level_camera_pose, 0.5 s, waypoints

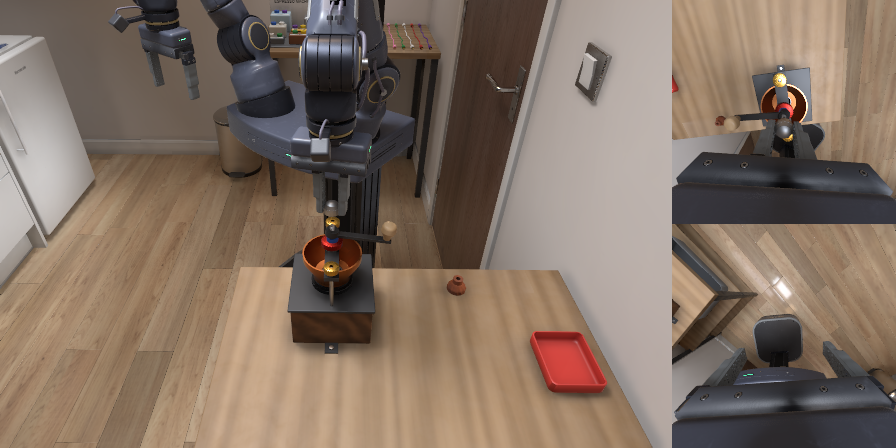R -341 372 971, 0 100 0, -79 0 61, 110. L -5 425 607, 0 100 0, -97 0 23, 24. Base. Camera 1500, 0 61 80, 100 0 0
R415593493500600500421500561110 L499606402500600500403500523024 B500500500

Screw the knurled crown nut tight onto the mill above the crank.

L499615402500600500403500523016
